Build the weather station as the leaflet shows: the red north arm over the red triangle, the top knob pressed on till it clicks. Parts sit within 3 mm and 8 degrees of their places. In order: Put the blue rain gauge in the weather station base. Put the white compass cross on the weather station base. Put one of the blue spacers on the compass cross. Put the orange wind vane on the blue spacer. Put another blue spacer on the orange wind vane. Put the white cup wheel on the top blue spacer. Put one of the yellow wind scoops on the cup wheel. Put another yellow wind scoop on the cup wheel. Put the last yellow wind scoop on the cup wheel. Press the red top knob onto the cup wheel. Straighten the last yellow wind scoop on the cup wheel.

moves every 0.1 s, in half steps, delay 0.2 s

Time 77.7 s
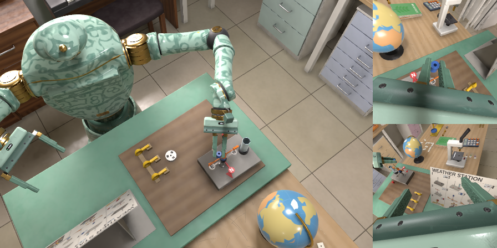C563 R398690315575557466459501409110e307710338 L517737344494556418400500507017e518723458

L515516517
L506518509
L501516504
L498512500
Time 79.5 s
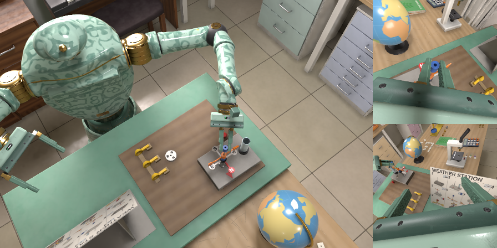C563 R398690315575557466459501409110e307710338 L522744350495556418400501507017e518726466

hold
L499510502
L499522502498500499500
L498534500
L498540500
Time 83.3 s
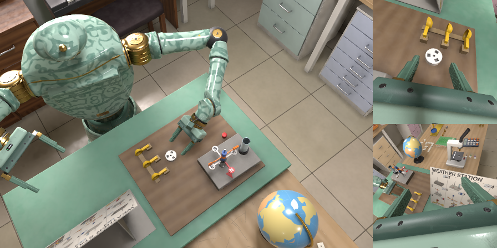C563 R398690315575557466459501409110e307710338 L476783369439562451437501578066e518731466

hold
hold
L490510492
L479524481
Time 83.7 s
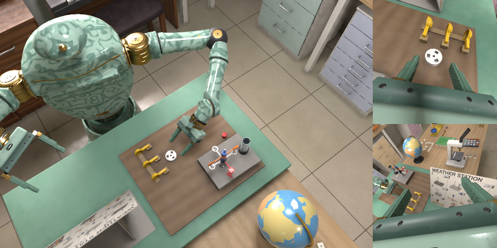C563 R398690315575557466459501409110e307710338 L476784369440562451437501578066e518731465

L473530476
L474530478501500498500
L477522483
L483516488
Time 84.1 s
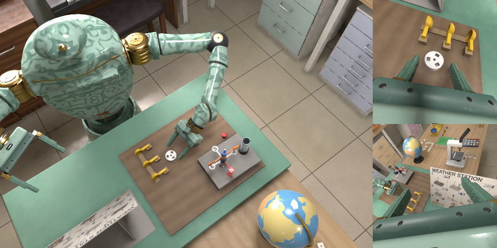C563 R398690315575557466459501409110e307710338 L472788365439563451437500578066e518731460

L490508494
hold
hold
hold
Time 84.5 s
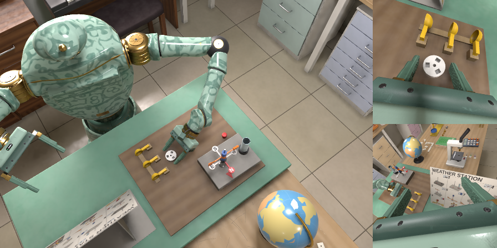C563 R398690315575557466459501409110e307710338 L469792362440563451437501578066e519732455

L500498500498500500470
hold
hold
hold
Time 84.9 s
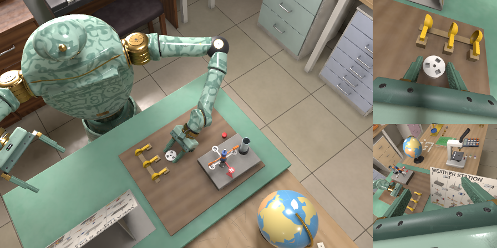C563 R398690315575557466459501409110e307710338 L469792362440563451437501578045e519732455

L500490502
L500474502
L500450500
L502428500500498500500
L510410498500488500500
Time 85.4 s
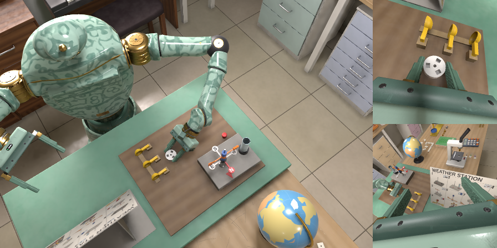C563 R398690315575557466459501409110e307710338 L469790362440563451437501578045e519731456

L519398493500472500500
L530398488500456502500
L542400485500446502500
L552410485500442500500
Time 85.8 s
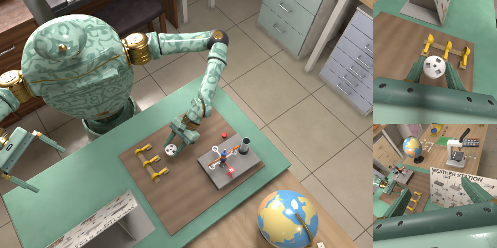C563 R398690315575557466459501409110e307710338 L471772362445563445430501571045e518728462

L564422482500440500500
L574436482498440500500
L584448481498440500500
L592454481500438500500
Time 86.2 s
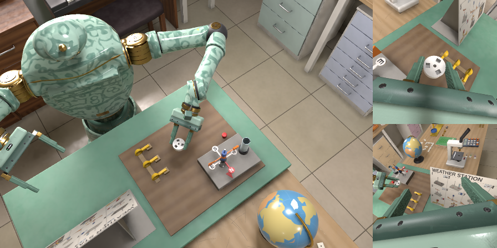C563 R398690315575557466459501409110e307710338 L482753359471563428407500538045e517726468

Re500500498 L594458481500438500500e501478479
L598460482500440500500e501474473
L601462483500444500500e502476468
L593472485500452500500e500478469
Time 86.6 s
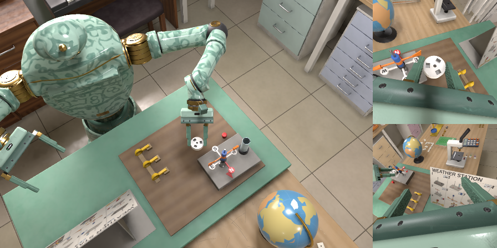C563 R398690315575557466459501409110e307710338 L500743355503562422400499495045e518723466

L575484487502464500500
L553498491501476498500
L532514494501486498500
L516522498500492500500
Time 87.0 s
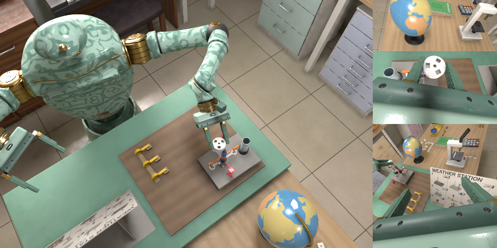C563 R398690315575557466459501409110e307710338 L517737352527562426406498465045e518719460

L506520500
L500514502
L498510500
L498508500
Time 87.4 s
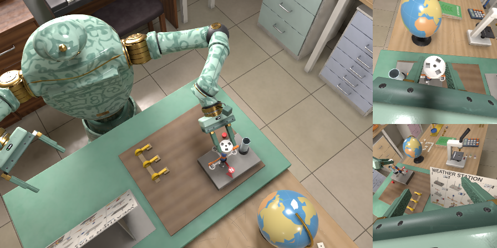C563 R398690315575557466459501409110e307710338 L523740350534562429410499456045e518719459

hold
hold
hold
hold
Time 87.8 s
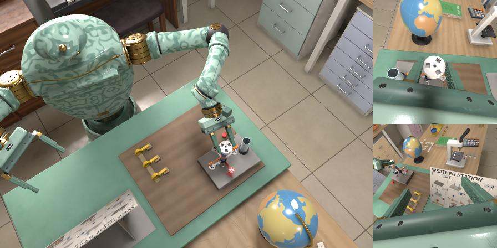C563 R398690315575557466459501409110e307710338 L523742350534562429410499456045e518720459

L498504500502500500500
L498508500504500499500
L498510500
L500508500
L500510500
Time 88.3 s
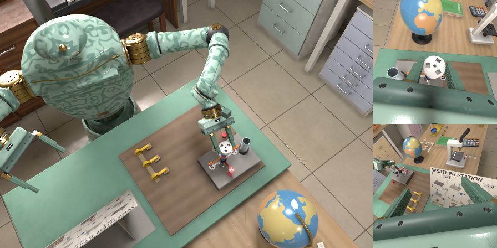C563 R398690315575557466459501409110e307710338 L523743350534563430410500456045e518720459

L500508502
hold
hold
hold
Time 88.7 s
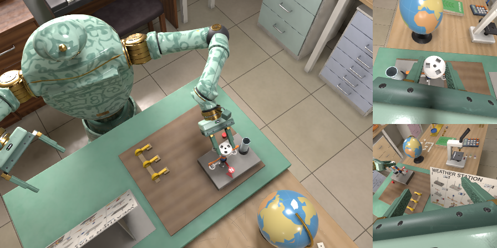C563 R398690315575557466459501409110e307710338 L523745350534563430410500456045e518720459

L498510500
L498520500498500500500
L498524500
L498518500
L498514500
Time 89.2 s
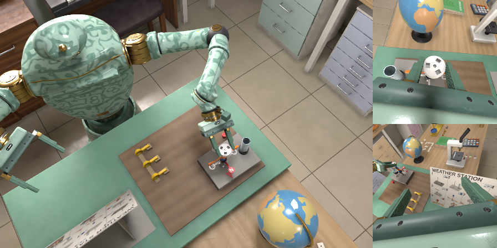C563 R398690315575557466459501409110e307710338 L523748350534563430410500456045e518721459

L498510500
hold
hold
hold
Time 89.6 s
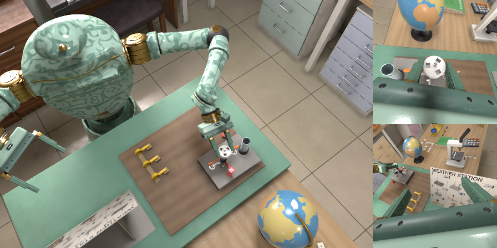C563 R398690315575557466459501409110e307710338 L523751350534563430410500456045e518722459

L498500500500500500513
hold
hold
L500498502
L495488514
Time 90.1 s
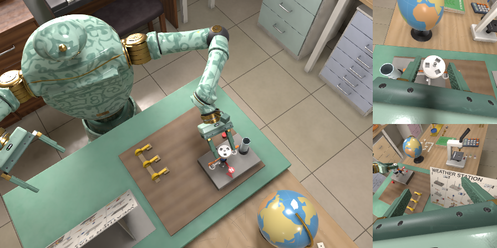C563 R398690315575557466459501409110e307710338 L523751350535563430410500456058e518722459

L481472532
L454472540500508500500
L421492538500522500500
L400512527500538500500
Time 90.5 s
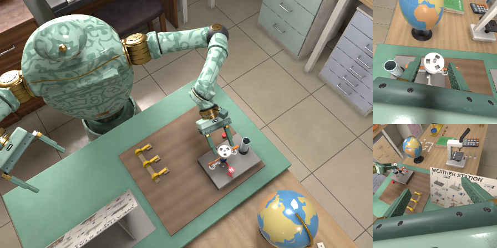C563 R398690315575557466459501409110e307710338 L520748354534562430410500456058e518722462

L393526517500552500500
L396530512500560502491
L402528510500564502500
L406528511500564502483
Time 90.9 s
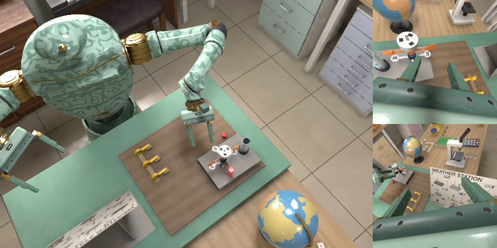C563 R398690315575557466459501409110e307710338 L500751359513562423401501484058e517725468

L410526510500562500500
L410528512500564500491
L413532514499564502500
L417542515499562502500
